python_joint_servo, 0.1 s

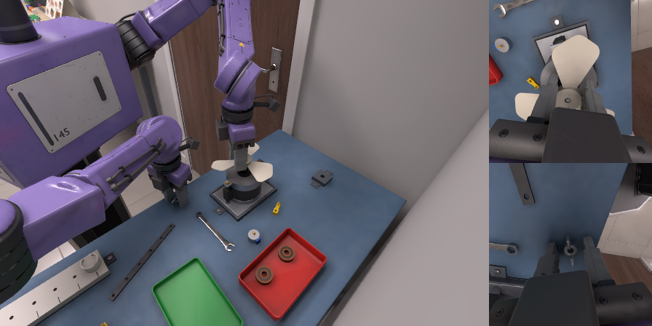R joints 92 15 74 118 57 90 -12, 310 30 16, 0 0 -100, -100 1 0, 36. L joints 129 33 52 112 -40 -80 -54, 450 120 134, 0 0 -100, -66 75 0, 35. Torso joints 716. Base. Camera 646 -289 544, -29 67 -68, 91 41 1
right.servo_j([1.599, 0.255, 1.291, 2.056, 1.002, 1.568, -0.216])
right.gripper.move(0.036)
left.servo_j([2.251, 0.581, 0.913, 1.947, -0.706, -1.394, -0.940])
left.gripper.move(0.035)
torso.move(0.716)
base.move(0.000, 0.000, 0.000)

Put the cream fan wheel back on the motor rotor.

left.servo_j([2.236, 0.578, 0.905, 1.949, -0.730, -1.374, -0.941])
left.gripper.move(0.030)
